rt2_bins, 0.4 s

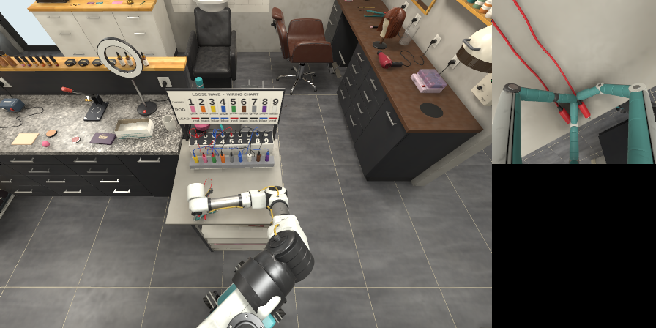R 487 -151 859, 0 0 -100, -96 28 0, 1, tips 0 0 167, 10 6 167, -8 5 166. Base. Head -42 57. Camera 26 -54 2044, 40 -35 -85, -66 -75 0

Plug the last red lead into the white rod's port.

0 132 109 159 119 119 128 255 128 132 126 124 126 125 132 125 125 128 128 128 128 128
